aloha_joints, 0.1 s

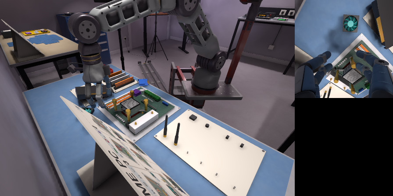R joints 55 39 66 0 75 126, 703 -552 107, 0 1 -100, -100 3 0, 63, tips 18 -40 146, 18 39 147, -18 39 146, -18 -39 147. Torso joints 260. Base. Camera 1159 -365 439, -81 -1 -59, -1 100 -1
[0.966, 0.689, 1.144, 0.007, 1.312, 2.204, 0.50, 0.018, -0.040, 0.146, 0.018, 0.039, 0.147, -0.018, 0.039, 0.146, -0.018, -0.039, 0.147, 0.260, 0.000, 0.000, 0.000]

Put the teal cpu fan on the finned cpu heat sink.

[1.028, 0.801, 0.948, 0.007, 1.388, 2.194, 0.52, 0.018, -0.040, 0.146, 0.018, 0.040, 0.147, -0.018, 0.041, 0.146, -0.018, -0.041, 0.147, 0.260, 0.000, 0.000, 0.000]
